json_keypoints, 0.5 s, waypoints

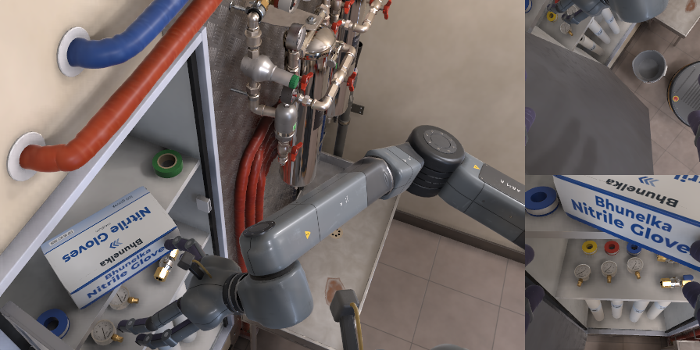R 767 101 37, 82 4 -57, 5 -100 0, 142, tips 22 -81 176, 22 80 176, -22 81 176, -22 -80 176. L 471 232 294, 39 -20 -90, -80 -55 -22, 151, tips 22 88 176, 22 -88 176, -22 -88 176, -22 88 176. Camera 444 404 890, 24 -56 -79, -92 -40 0
{"right": {"points": [668.1, 96.4, 105.0, 762.8, 181.9, 36.8, 770.4, 20.4, 36.7], "thumb": [22.1, -80.8, 176.4], "index": [22.1, 80.0, 175.8], "middle": [-22.1, 80.7, 176.4], "ring": [-22.1, -80.4, 176.1]}, "left": {"points": [424.9, 256.0, 401.7, 402.4, 184.7, 274.6, 540.1, 279.2, 312.7], "thumb": [22.1, 87.6, 175.9], "index": [22.1, -87.7, 175.8], "middle": [-22.1, -87.7, 175.8], "ring": [-22.1, 87.7, 175.8]}}

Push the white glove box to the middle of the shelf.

{"right": {"points": [719.1, 57.3, 104.0, 816.7, 139.6, 35.4, 818.7, -22.9, 35.7], "index": [22.1, 80.3, 175.8], "middle": [-22.1, 80.0, 176.4], "ring": [-22.1, -80.1, 176.1]}, "left": {"points": [425.4, 256.1, 401.5, 402.8, 184.7, 274.5, 540.6, 279.2, 312.5]}}
